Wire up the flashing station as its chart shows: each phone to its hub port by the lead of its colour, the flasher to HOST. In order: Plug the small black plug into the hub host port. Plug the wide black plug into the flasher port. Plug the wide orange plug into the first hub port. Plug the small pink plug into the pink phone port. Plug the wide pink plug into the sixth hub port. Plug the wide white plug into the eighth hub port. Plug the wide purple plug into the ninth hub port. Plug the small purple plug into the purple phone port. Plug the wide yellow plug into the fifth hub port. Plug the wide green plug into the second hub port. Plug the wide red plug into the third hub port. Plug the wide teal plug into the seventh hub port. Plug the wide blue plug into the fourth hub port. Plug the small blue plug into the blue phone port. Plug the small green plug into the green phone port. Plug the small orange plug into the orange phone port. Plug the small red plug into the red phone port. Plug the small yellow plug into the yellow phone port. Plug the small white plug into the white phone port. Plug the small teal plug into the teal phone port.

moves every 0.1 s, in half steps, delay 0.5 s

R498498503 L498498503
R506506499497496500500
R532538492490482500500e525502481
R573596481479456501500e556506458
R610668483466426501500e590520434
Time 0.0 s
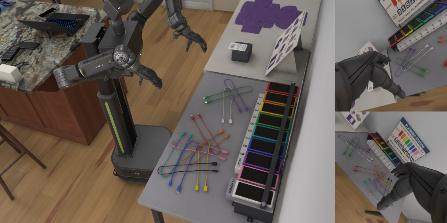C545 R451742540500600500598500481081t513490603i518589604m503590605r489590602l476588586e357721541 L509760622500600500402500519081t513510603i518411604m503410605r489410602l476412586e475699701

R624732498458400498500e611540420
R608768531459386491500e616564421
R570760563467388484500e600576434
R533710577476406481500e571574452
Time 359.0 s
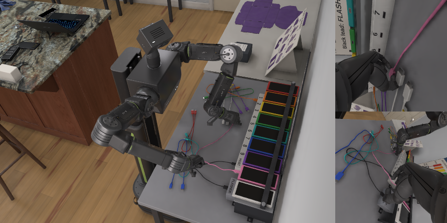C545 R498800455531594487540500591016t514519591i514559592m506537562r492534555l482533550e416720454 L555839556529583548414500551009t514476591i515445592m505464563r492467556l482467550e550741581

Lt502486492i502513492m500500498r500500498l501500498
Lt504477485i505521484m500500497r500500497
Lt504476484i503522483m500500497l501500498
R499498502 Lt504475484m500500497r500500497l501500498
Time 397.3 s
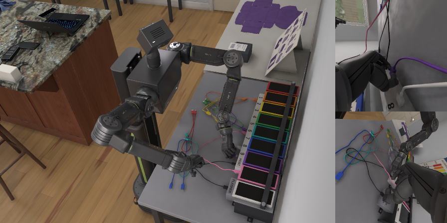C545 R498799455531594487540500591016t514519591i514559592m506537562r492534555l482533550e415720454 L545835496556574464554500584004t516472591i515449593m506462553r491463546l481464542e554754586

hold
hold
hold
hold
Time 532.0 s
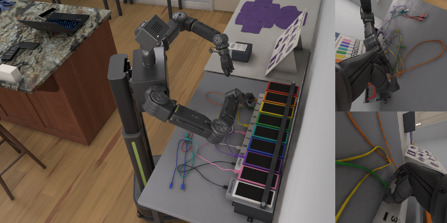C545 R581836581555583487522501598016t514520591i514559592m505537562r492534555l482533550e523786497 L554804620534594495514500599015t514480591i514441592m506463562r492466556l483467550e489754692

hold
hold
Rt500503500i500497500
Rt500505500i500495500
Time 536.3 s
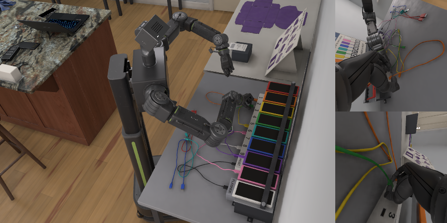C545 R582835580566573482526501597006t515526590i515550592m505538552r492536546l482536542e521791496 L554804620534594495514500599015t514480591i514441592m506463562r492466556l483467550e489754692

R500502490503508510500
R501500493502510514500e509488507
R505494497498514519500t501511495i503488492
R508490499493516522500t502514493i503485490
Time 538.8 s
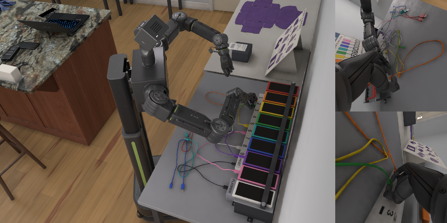C545 R584834579554581477535502594005t516526590i515550591m505538552r492536546l482536542e523788499 L554804620534594495514500599015t514480591i514441592m506463562r492466556l483467550e489754692

R475504509504508498500t498495500i499507500m500499505r500497503l500498502
R482502506t498498500m500500506r500499504l501498505
Rm500500505r500499503l500499503
Rm500500505r500500506l501499504
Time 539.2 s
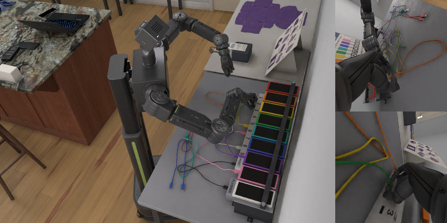C545 R584834579554581477536502593008t517524590i515552591m505538552r492536546l482536542e523789499 L555804619534594495514500599015t514480591i514441592m506463562r492466556l483467550e489754692

Rm500499504l500499503
Rl501499503
hold
R497498498t500505500i500496500m500500501r500500501l500500501
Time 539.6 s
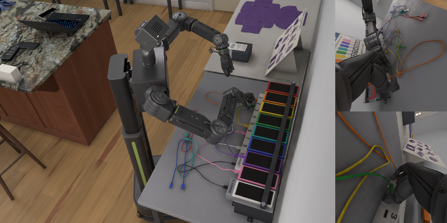C545 R581835581554581476540500592016t515519590i514559591m505537557r492534550l482534545e522791500 L554804620534594495514500599015t514480591i514441592m506463562r492466556l483467550e489754692

hold
R497498495i500496500
Ri501496500
Rt500501500i501496500
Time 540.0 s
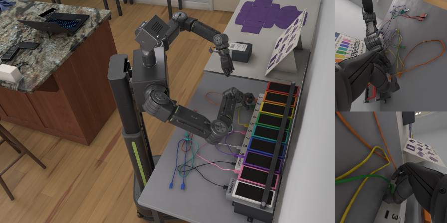C545 R581835581554581476540500592015t515520590i514559591m505536562r492534555l482532549e522791500 L554804620534594495514500599015t514480591i514441592m506463562r492466556l483467550e489754692

Rt500501500i501496500
Rt500502500i500496500
Rt500503500i500496500
Rt500503500i500496500
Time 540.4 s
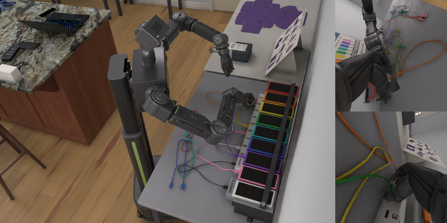C545 R581835581554581476540500592008t515525590i515555591m505536562r492534555l482532550e522791500 L554804620534594495514500599015t514480591i514441592m506463562r492466556l483467550e489754692

Rt500503500i501496500
R500498500t500503500i501496500
R502498501t500503500i501496500e506492505
R504496501t500504500i500496500
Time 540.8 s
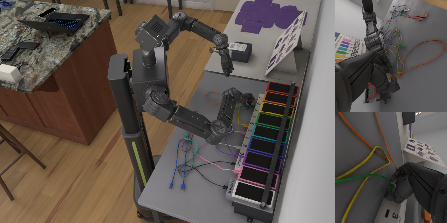C545 R580835580554581476540500592004t515527590i515550591m505536562r492534555l482532550e522791500 L554804620534594495514500599015t514480591i514441592m506463562r492466556l483467550e489754692

R508494499t500503498i500497498
R511494496t501510494i502491494m500500498r500500498l500501498
R512494494t501516491i503486490m500500497l501500498
R512500491t501517491i503485490r500500497l501500498
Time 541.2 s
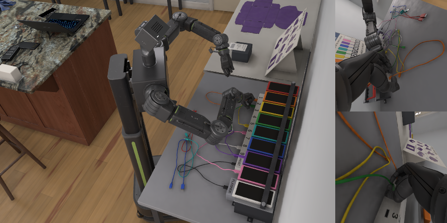C545 R581835581554581476540500592000t515529591i516545592m506536562r492534555l482532550e522791500 L554804620534594495514500599015t514480591i514441592m506463562r492466556l483467550e489754692

R513506490m500500497l501501498
R514508488m500500497r500500498l501500498
R516508490r500500498l500500498
R517502488t500514492m500500497r500500498l500500498
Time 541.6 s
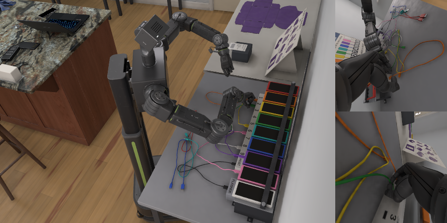C545 R581834581554581477540500592000t516531589i516544591m506536561r492534554l482533548e523790500 L554804620534594495514500599015t514480591i514441592m506463562r492466556l483467550e489754692

R514496488
R513494487m500500497r500500498l500500498
R510498487
R510500487
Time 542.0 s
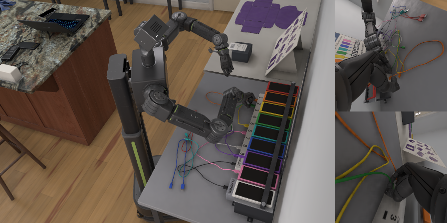C545 R582835581554581477540500592000t517532589i516543591m506536557r492534552l483533546e523790501 L554804620534594495514500599015t514480591i514441592m506463562r492466556l483467550e489754692

Rt500514493m500501499r500501498l500501499
hold
hold
R509500489t499512494i502488492r499500500
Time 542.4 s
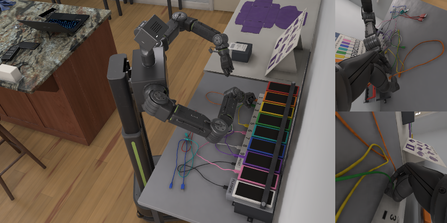C545 R582835581554581477540500592000t517533588i517543590m506537554r492534549l482533544e523790500 L554804620534594495514500599015t514480591i514441592m506463562r492466556l483467550e489754692

R507500491t498502499i500499497m500499504r500500502l500499503
R506498492t497492503i498511501m500498506r500500504l500499505
R505498494t497487503i498515502m500500506r500499504
R502498497t496485503i498515502
Rt495486502i498513502m500501504r500499503
R497498500t495491501i499504500r500500502l500500501
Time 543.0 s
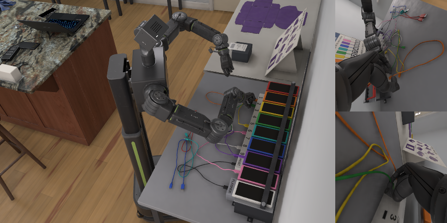C545 R582835581554581477540500592000t517533588i516544590m506537554r492534548l482534544e523790500 L554804620534594495514500599015t514480591i514441592m506463562r492466556l483467550e489754692

R494498501t495493501i500499500r500500502l500500501
R493500499t496497501l500500501
R490500500t500503500r500500502l501500501
R488502499t502505500i500499500
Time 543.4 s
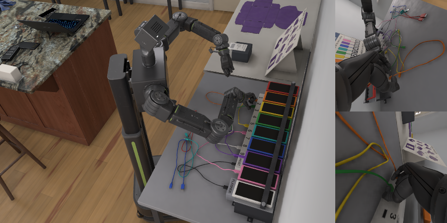C545 R583835581553581476540500592016t517520590i514560592m506537560r492533552l482533548e523790501 L554804619534594495514500599015t514480591i514441592m506463562r492466556l483467550e489754692

R488502499
Rl500500501
R494500498
hold
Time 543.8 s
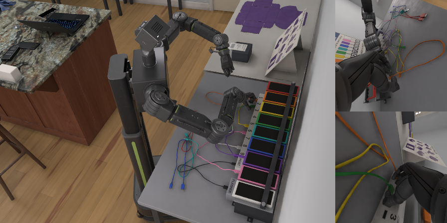C545 R582835581554581476540500592021t512515591i514559592m506537562r492533555l482533549e523790501 L554804620534594495514500599015t514480591i514441592m506463562r492466556l483467550e489754692

hold
hold
hold
R497498495t500502500i500497500
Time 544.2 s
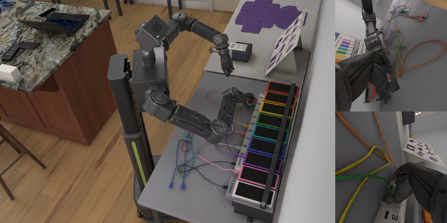C545 R581835581554581476540500592016t514519591i514559592m506537562r492533556l482533550e522791500 L554804620534594495514500599015t514480591i514441592m506463562r492466556l483467550e489754692

R496498492t500504499i500495500
Ri501495500
Rt501504500i501495500
Ri501495500
Rt500502500i500495500
Rt500502500i500495500
Rt500503500i501495500
